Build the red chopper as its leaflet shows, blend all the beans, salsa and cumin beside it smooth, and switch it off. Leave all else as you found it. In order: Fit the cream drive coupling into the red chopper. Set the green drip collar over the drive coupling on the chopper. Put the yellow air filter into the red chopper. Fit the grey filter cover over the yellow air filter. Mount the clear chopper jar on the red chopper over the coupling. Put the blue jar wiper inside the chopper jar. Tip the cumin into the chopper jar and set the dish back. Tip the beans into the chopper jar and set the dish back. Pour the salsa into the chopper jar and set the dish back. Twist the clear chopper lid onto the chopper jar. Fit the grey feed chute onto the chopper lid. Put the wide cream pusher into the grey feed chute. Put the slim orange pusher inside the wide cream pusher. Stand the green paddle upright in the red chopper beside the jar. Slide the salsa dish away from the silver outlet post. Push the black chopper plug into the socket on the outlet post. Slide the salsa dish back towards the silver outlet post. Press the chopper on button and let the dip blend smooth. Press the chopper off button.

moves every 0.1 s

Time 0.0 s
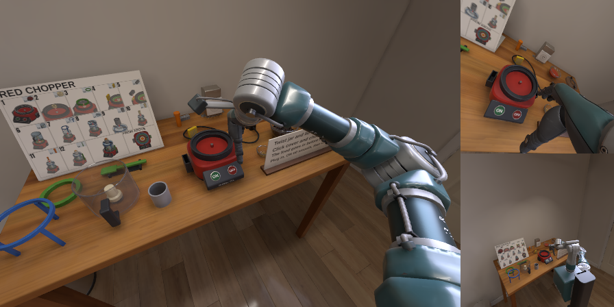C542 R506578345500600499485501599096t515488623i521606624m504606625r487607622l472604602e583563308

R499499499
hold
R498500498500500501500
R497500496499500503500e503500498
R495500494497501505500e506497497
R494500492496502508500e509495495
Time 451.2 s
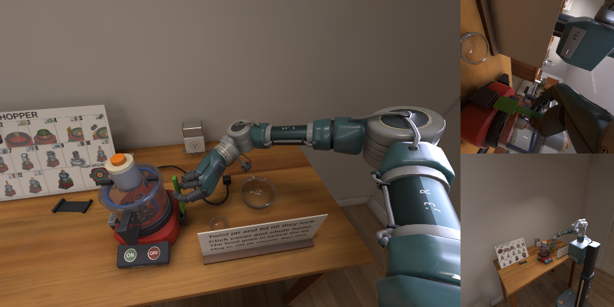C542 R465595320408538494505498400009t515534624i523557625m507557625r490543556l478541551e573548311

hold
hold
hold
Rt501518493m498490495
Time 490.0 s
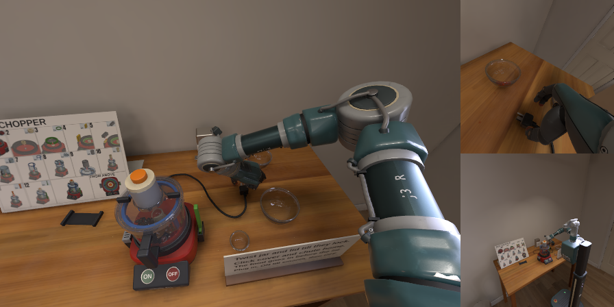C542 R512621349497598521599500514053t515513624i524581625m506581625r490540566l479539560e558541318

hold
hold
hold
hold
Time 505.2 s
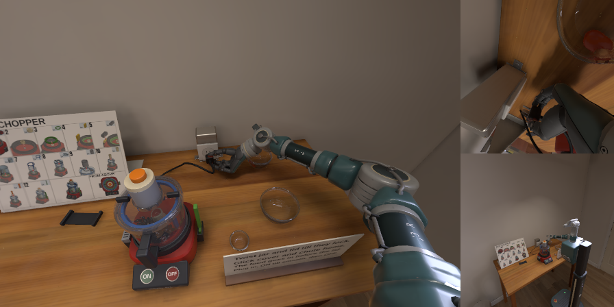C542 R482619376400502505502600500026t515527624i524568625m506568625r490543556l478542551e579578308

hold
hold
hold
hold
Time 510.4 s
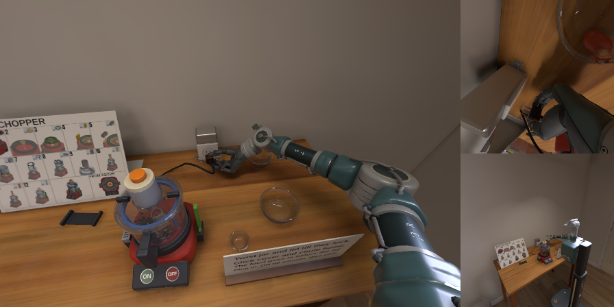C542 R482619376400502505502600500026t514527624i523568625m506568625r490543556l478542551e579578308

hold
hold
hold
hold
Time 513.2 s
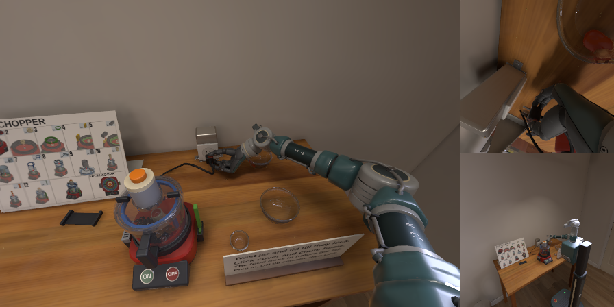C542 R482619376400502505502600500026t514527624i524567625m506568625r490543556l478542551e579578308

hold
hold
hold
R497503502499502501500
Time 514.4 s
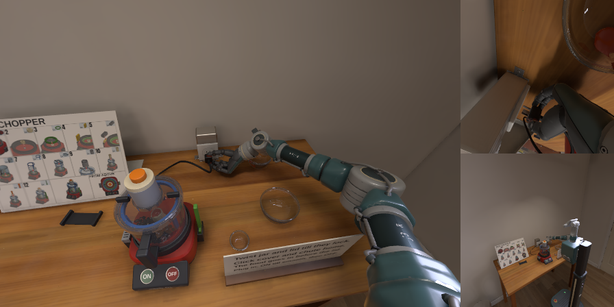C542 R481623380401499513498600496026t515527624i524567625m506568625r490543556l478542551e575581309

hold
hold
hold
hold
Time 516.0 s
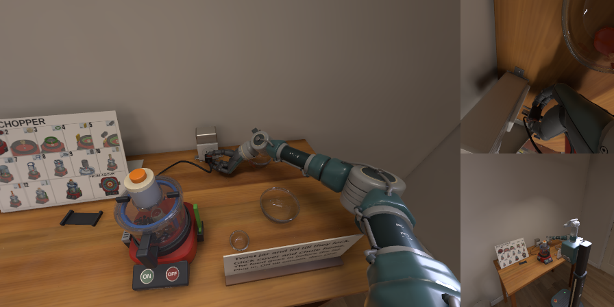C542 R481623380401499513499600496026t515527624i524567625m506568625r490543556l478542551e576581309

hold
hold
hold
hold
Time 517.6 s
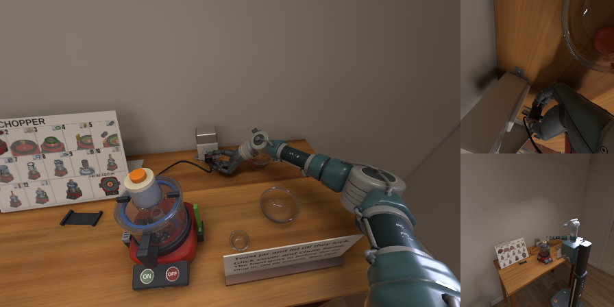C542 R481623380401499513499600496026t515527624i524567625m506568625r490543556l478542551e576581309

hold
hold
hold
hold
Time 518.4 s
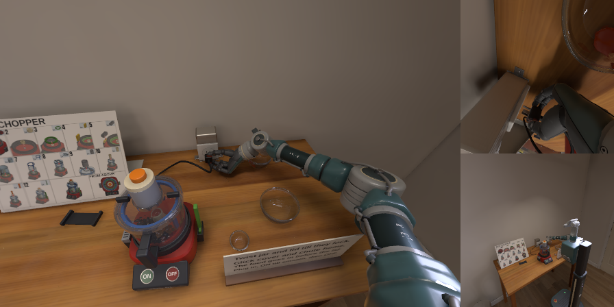C542 R481623380401499513499600496026t515527624i524567625m506568625r490543556l478542551e576581309

R500499499
hold
R500499500
hold
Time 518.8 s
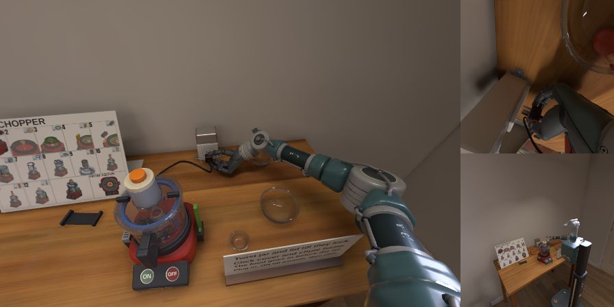C542 R481623381401499513499600496026t515527624i524567625m506568625r490543556l478542551e576581309

R499499501
R499499502
R499499503t504537484i497480493m500483494
R498499503
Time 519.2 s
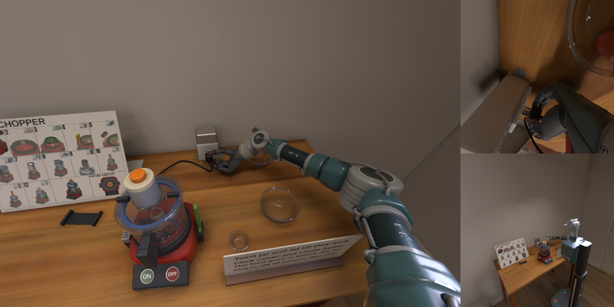C542 R481623382401499513498600496026t514527624i523567625m506568625r490543556l478542551e575581309

R498499503
R498499503
hold
hold
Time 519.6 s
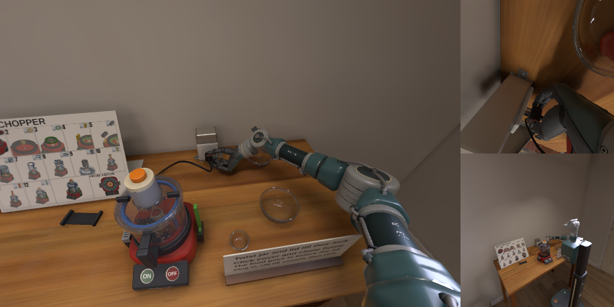C542 R481623383401499513499600495025t513527624i523567625m506568625r490543556l478542551e573581310

hold
R499499503
R499499504t507536484
R498499505
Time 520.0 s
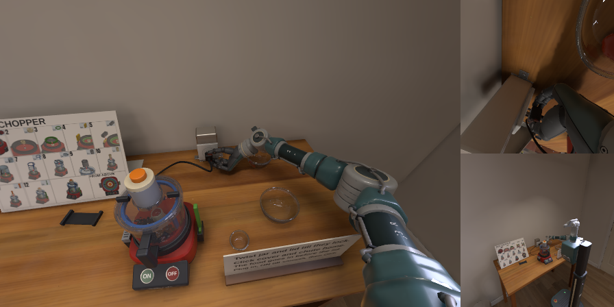C542 R481623384401499512499600495025t512527624i523567625m506568625r490543556l478542551e572581311

R498498505
R498498506
R498498507
R498498508
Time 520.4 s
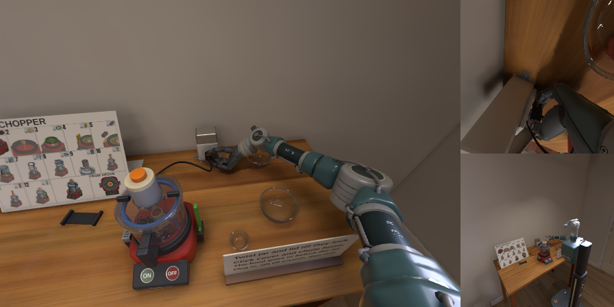C542 R480623386401499512499600495025t511527624i523567625m506568625r490543556l478542551e571582312

R498498508t510536485
hold
hold
hold
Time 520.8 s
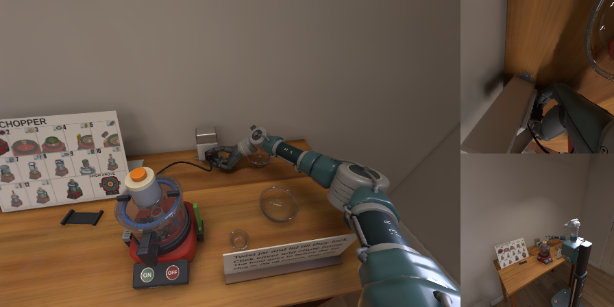C541 R480623387401499512499600495025t510527624i522567624m506568625r490543556l478542551e569582313

R498497507t512536485i499482494
R498497508
R498497509t508536484i499483494m499482492
R498497510
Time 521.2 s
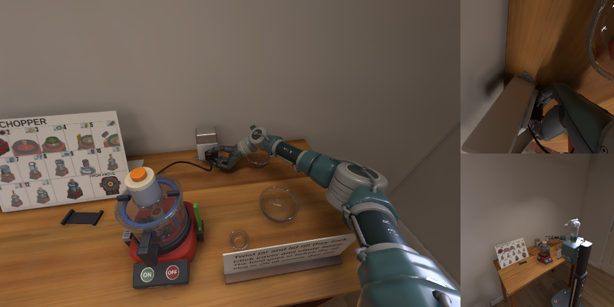C541 R480623387401500512499600495025t509527623i523567624m505568625r490543556l478542551e568582313

hold
hold
Rt511538483i498482494m501480492
Rt511539483i498481494
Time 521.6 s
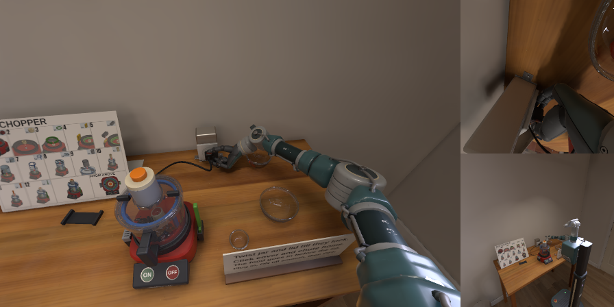C541 R480623388401500512499600494025t508527623i522567624m505568625r490543556l478542551e568582313

hold
hold
hold
R499498505t508528490i500487496m499486495
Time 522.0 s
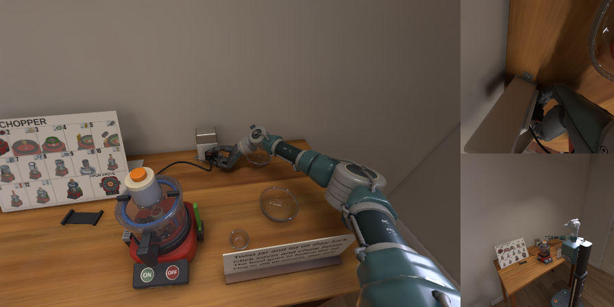C541 R480623388401500512499600494025t507527623i522567625m506568625r490543556l478542551e568582313

R499498502t502509498i500496499m500496499
R500499500t500499500i500501500m500501500
R500499498t500499500i500501500
R500499497t501499500i500502500m500502500
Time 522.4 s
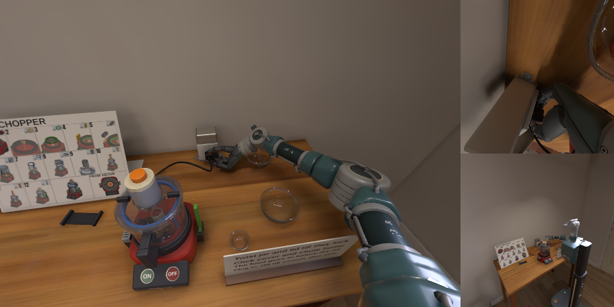C542 R480623387401499513498600495029t507525623i522568625m506570625r490543556l478542551e570582312

Rt501498500i500502500m500502500
Rt502493500i500507500m500506500r500499502l500499501
Rt505493501i501508501m500507500r500499504l500498504
Rt505496501m500508500r500497504l501497504
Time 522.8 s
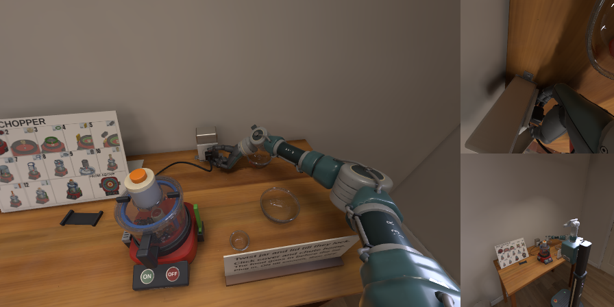C542 R484624386401499514498600496041t510519624i522576625m506574625r490542558l478540553e574582311

Rt505499501m500507500r500499506l501499505
R500502498i501501500m500507500r500499503
Rr500500502l500500503
Rt501501500m500506500r500500502
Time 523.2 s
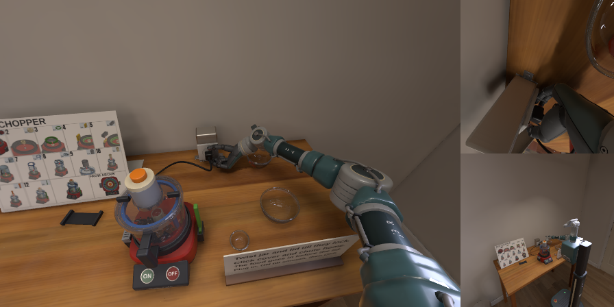C542 R484623387401499514498600496043t514519624i523577626m506576625r490540563l478539557e574582311

R501503495i501500500m500506500l500500502
R502503490r500500502
R503503485r500500502
R502503482i500499500r500500502l501500501e513497494
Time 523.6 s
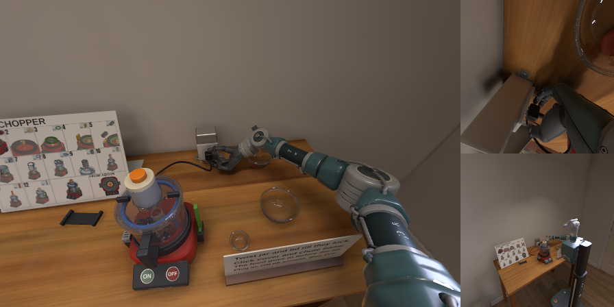C542 R485623383401499514498600496042t514519624i524577626m507577625r490540565l478539559e576582310

R502502481i500497500
R502502481
R502502485m499505501
hold
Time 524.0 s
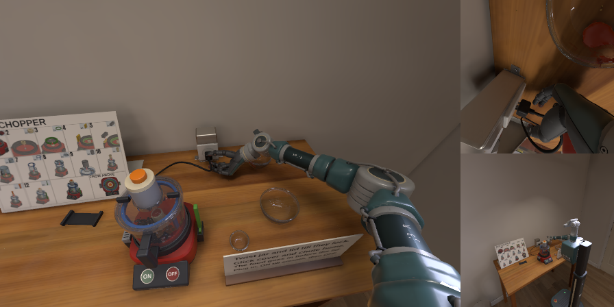C542 R482622378401499513499600496042t514519624i524574626m507579626r490540566l479539560e578580308

hold
Rm499503500
Rm499502500
Rt501501500i500498500m500500499
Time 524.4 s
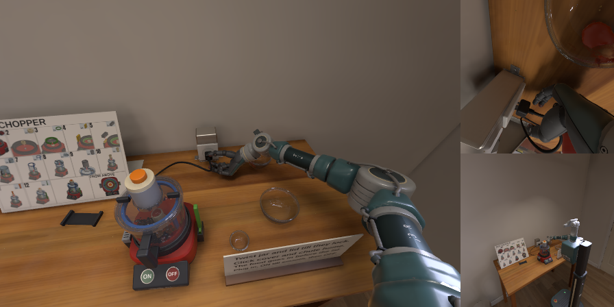C542 R482622378401499513499600496042t514519624i524574626m506579626r490540566l479539560e579580308

R498502496500501498500t501507500i500492500m500492500
R498502496500503496500t500512500i500488500m500487500
R497500496500507492500i500494500m500488500
R496497496500511488500t500504500i500495500m500494500
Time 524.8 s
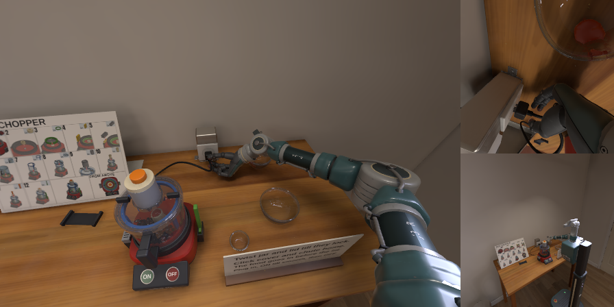C542 R481623377402507519506600496020t515530624i524564626m506566626r490540566l479539560e580577308

R496495495500514485500m500498499
R496496495500515485500t501510497i499492498m500495498r500500498l500500499
R496496496500515484500t500500499i499499500m500499500r499500500l500499500
R495497496500516484500t501509498i499496499m500495499r500500499l500500499
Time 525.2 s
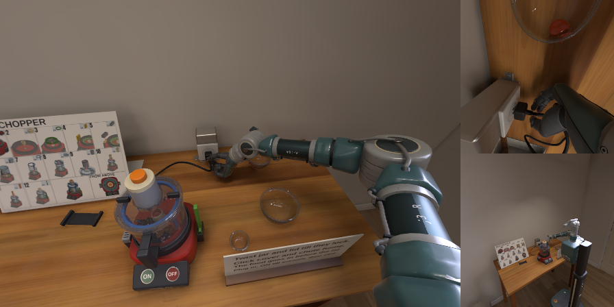C542 R480623376412527538526596493012t515534623i523560625m506563625r490540565l479539559e578562312

R495497496500516484500t500495502i500503501m500501501r500500501l500500501
R495498495499516484500t500501500i500499499m500499499l501500500
R495497496499516484500t499496501i501503500m500501500
R494496496500516484500
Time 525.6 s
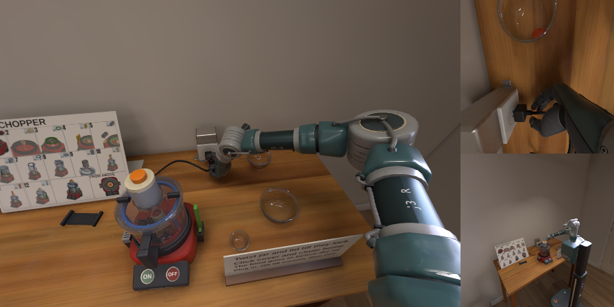C542 R483624376427543554542590485012t515534624i523560625m506562624r490540566l479539560e571552316

R494497496500514485500m500500501
R494498496500513487500m500500501
R496498497500510491500
R497499497500506494500
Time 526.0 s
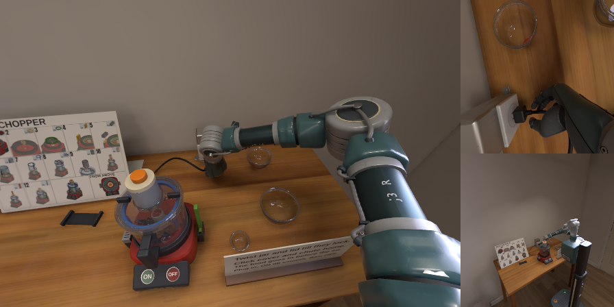C542 R482623375448555565554580477015t515532624i524562625m506562625r490540566l479539559e560548319

R498499498500503497500
hold
hold
hold
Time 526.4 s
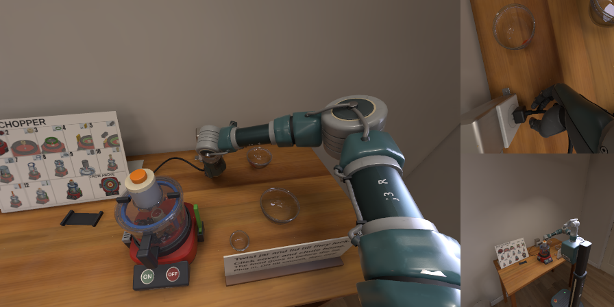C542 R482623375450556566556579476015t515532624i524562625m506562625r490540566l479539559e558547319

hold
hold
hold
hold
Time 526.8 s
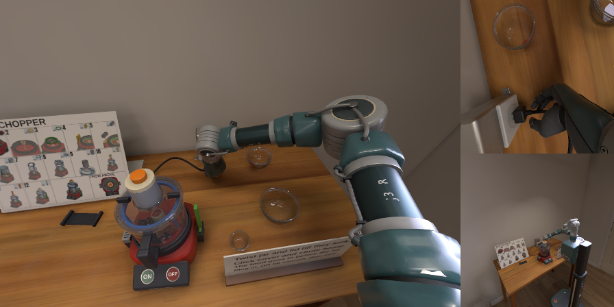C542 R482623375449556566556580476015t515532624i524562625m506562625r490540566l479539559e558547319

hold
hold
hold
hold
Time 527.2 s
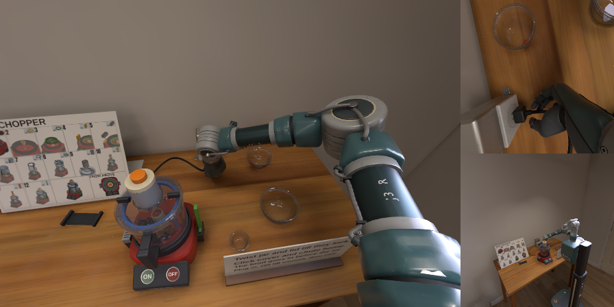C542 R482623375449556566556580476015t515532624i524562625m506562625r490540566l479539559e558547319

hold
hold
hold
hold
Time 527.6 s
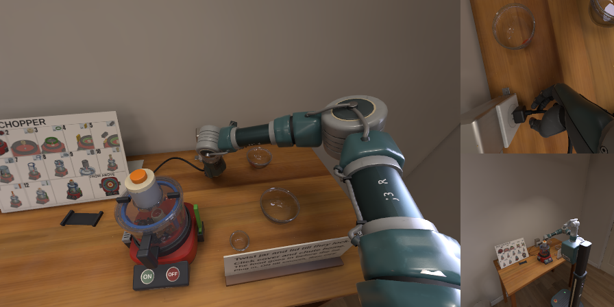C542 R482623375449556566556580476015t515532624i524562625m506562625r490540566l479539559e558547319

hold
hold
hold
hold
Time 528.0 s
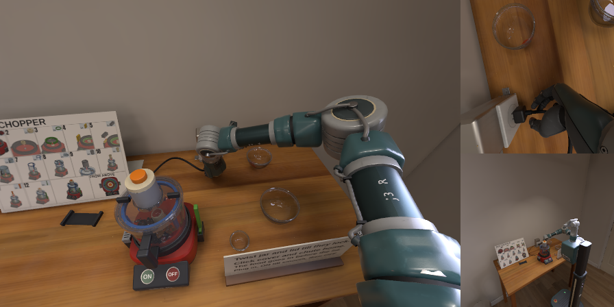C542 R482623375449556566556580476015t515532624i524562625m506562625r490540566l479539559e558547319

hold
hold
hold
hold
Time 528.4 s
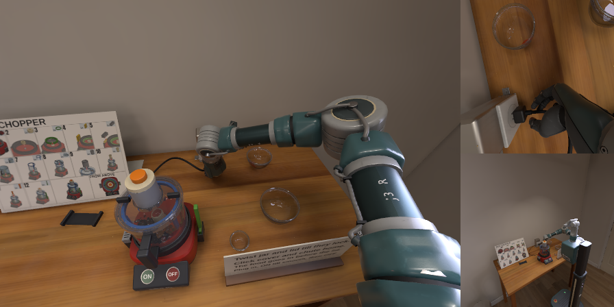C542 R482623375449556566556580476015t515532624i524562625m506562625r490540566l479539559e558547319

hold
hold
hold
hold
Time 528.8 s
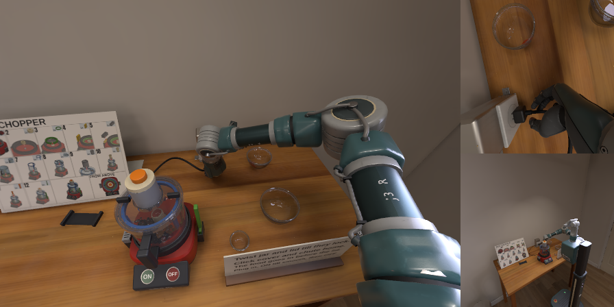C542 R482623375449556566556580476015t515532624i524562625m506562625r490540566l479539559e558547319

hold
hold
hold
hold
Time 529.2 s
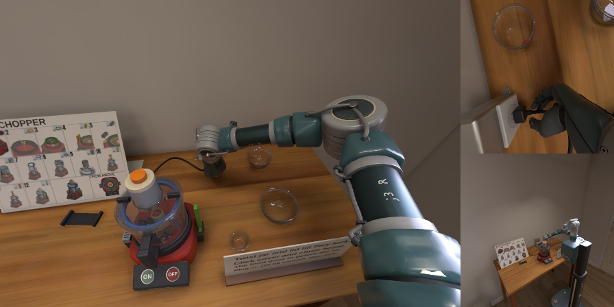C542 R482623375449556566556580476015t515532624i524562625m506562625r490540566l479539559e558547319

hold
hold
hold
hold
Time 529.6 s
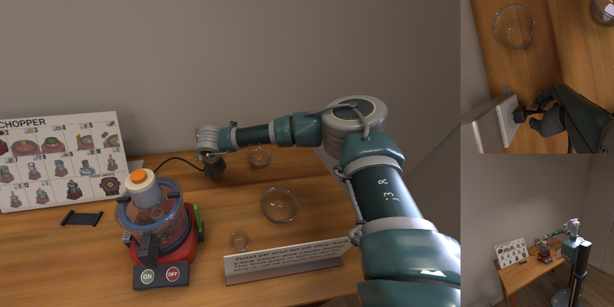C542 R482623375449556566556580476015t515532624i524562625m506562625r490540566l479539559e558547319

hold
hold
hold
hold
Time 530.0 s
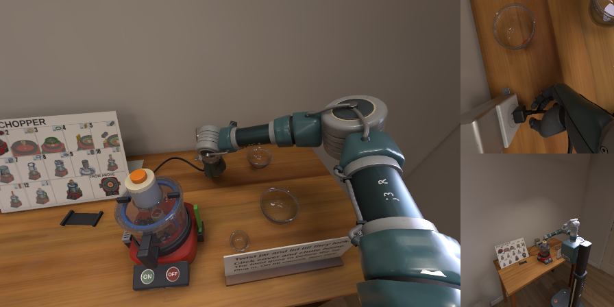C542 R482623375449556566556580476015t515532624i524562625m506562625r490540566l479539559e558547319

hold
hold
R500500501t500501500m500498500
R501500502t500502499i499500500m500498499
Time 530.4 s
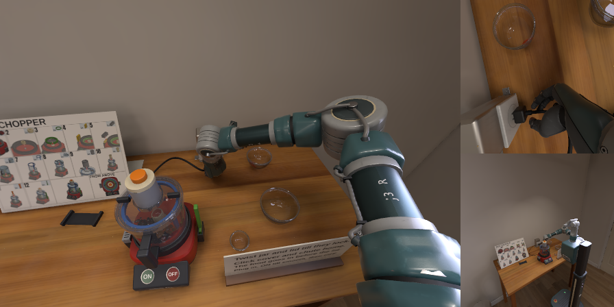C542 R482623375449556566556579476014t515532624i524562625m506561625r490540566l479539559e558547319

R501500504t501510497i499496499m500495498r500500498l500500498
R501500506t500501500i500501500m500499500r500499500l499500500
R499500508t501507498i500497499m500496499r500500499l500500499
R498500509t501514495i499493498m500493497r500500497l500501498
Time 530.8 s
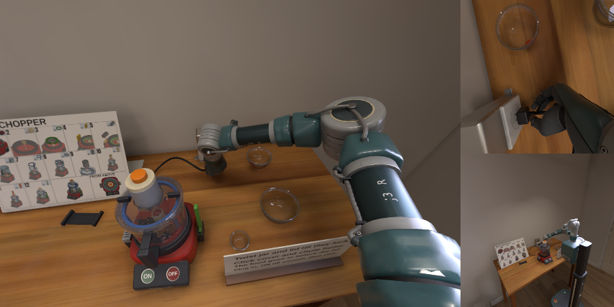C542 R482623378449556566556579475006t516538622i524560624m506558624r490540565l478539559e558548319

R498500508t502519493i498490497m499490496r500500497l501501497
R499499509t499492502i500503501m500503501r500500502l500500502
R499500510t500495502i501503501m500501501r500500503l500499503
R498500512t501500501i500500501m500498500r500501500l500500501
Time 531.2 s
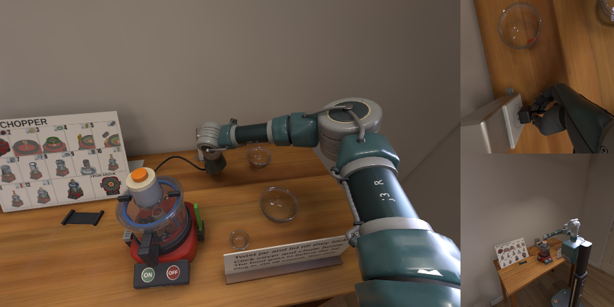C541 R478624380449556565556579476003t514541621i523559624m506559624r490540565l478539559e553549322

R498500514i500498500r500500497l501500497
R498500517r500500497l501501497
R497500517501501500500t502499501i501499500r500500497l501501497
Rt502497501r500500497l501501498
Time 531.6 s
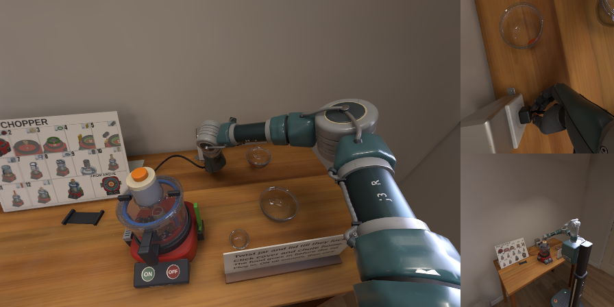C542 R481623381450557565556579474002t514542622i523559625m506558625r490541562l479540556e555549321

R498501512t502496502i501500501m501498500l500500498
Rt502495502m501499500r500500498
Rt502495502i501501500r499500500l500500501
Ri501501500m500499500r500500501
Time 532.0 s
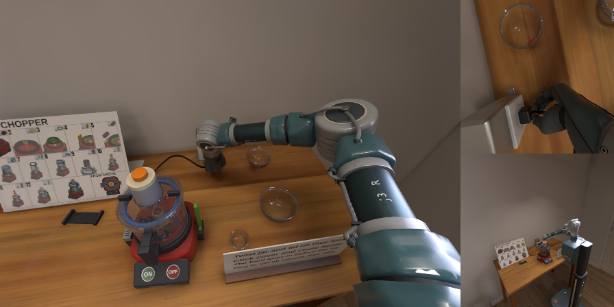C542 R481623381450557565556579474002t514542622i523559625m506558625r490541561l478540555e555549321

Rr500500502
Rt501494502l500499502
Rr500499502
hold
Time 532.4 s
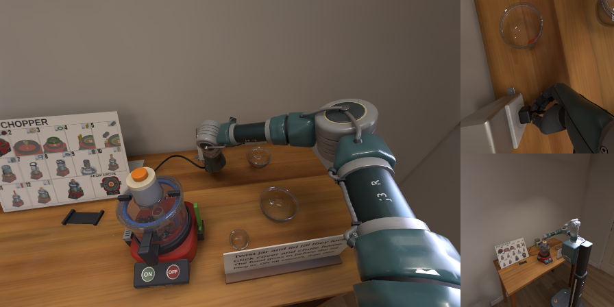C542 R481623381450557565556579474002t514542622i523559624m506558625r490541563l478539557e555549321

Rm500499500
Rl501500501
Ri501501501
Rr500500501
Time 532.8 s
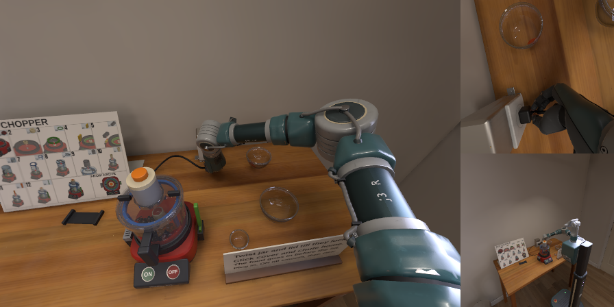C542 R481623381450557565556579474002t514542622i523559625m506558625r490540564l479539558e555549321

hold
hold
hold
hold
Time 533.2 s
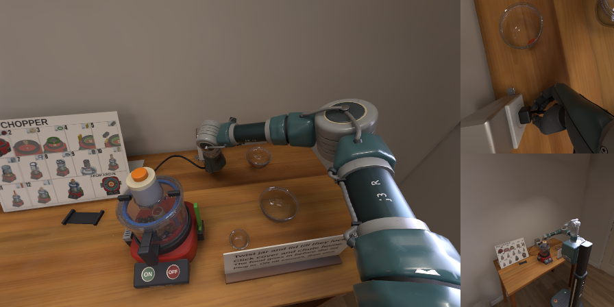C542 R481623381450557565556579474002t514542622i523559625m506558625r490540564l479539558e555549321

hold
hold
hold
hold
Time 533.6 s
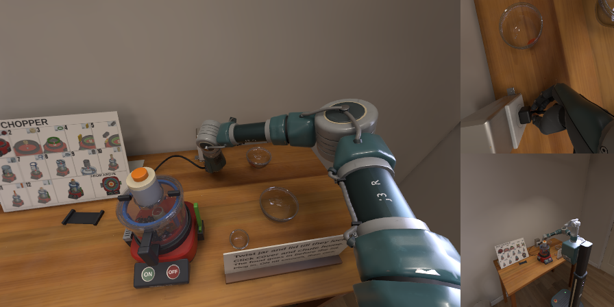C542 R481623381450557565556579474002t514542622i523559625m506558625r490540564l479539558e555549321

hold
hold
hold
hold
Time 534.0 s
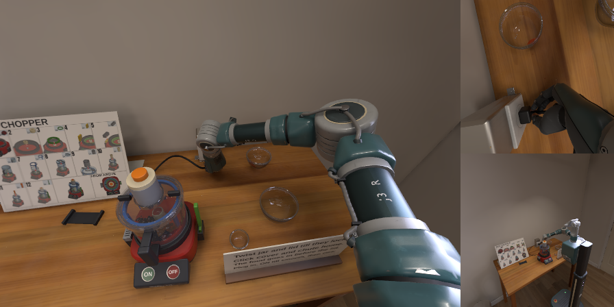C542 R481623381450557565556579474002t514542622i523559625m506558625r490540564l479539558e555549321

hold
hold
hold
hold
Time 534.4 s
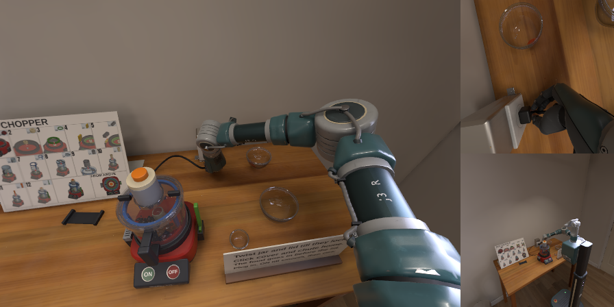C542 R481623381450557565556579474002t514542622i523559625m506558625r490540564l479539558e555549321

hold
hold
hold
hold
